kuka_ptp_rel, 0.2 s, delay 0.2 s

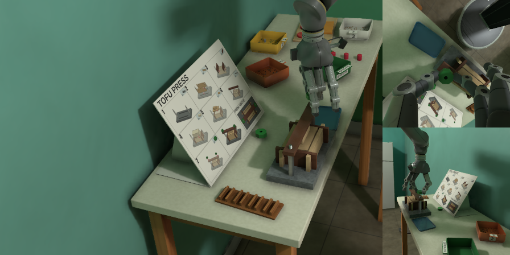R joints 37 23 27 117 -28 52 -149, 515 -112 168, 0 0 -100, -70 72 1, 30, tips 0 -28 176, 30 94 176, 0 25 178, -30 94 176. Torso joints 852. Base. Camera -20 1197 1015, 51 -66 -55, -83 -54 -12

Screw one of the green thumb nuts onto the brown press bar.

PTP_REL {A1 -0.10, A2 0.13, A3 -0.05, A4 0.02, A5 -0.05, A6 -0.17, A7 0.19}
GRIP(15.2)
